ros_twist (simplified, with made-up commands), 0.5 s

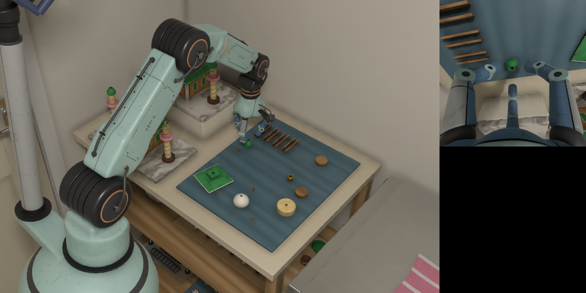R 549 69 58, -1 0 -100, -82 58 1, 46, tips 0 -31 147, 27 16 146, -27 15 147. Base. Camera -419 -787 1180, 52 53 -67, 71 -70 0

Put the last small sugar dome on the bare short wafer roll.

twist: {linear: {x: 0.001, y: 0.001, z: -0.044}, angular: {x: 0.00, y: 0.00, z: 0.00}}
gripper: {position: 0.037}
thumb: {thumb_x: 0.000, thumb_y: 0.010, thumb_z: 0.000}
index: {index_x: -0.008, index_y: -0.004, index_z: 0.000}
middle: {middle_x: 0.008, middle_y: -0.004, middle_z: 0.000}
cmd_vel: {linear: {x: 0.000, y: 0.000}, angular: {z: 0.000}}
